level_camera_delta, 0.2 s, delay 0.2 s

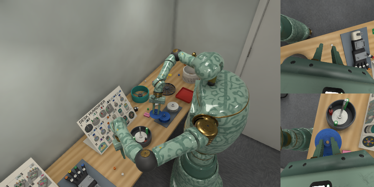R 50 1085 926, -12 87 -47, -97 -2 22, 24. L -136 1037 572, 14 94 -31, -91 -1 -42, 28. Base. Camera 1251, -4 69 72, 100 6 0

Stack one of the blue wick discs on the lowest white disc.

R419476425499514501476 L500500500 B500500500
